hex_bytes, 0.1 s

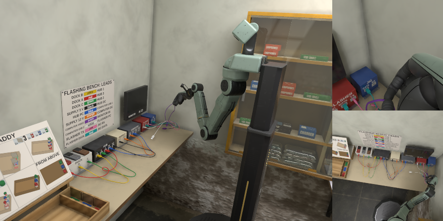R 100 566 1867, -58 81 -4, -6 1 100, 0, tips 22 46 129, 25 62 131, 8 54 75, -14 52 68. Base. Camera 817, 2 31 95, 100 -7 0

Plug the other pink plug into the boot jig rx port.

800800800800800800FFF800800800800800800800800800800800800800800800
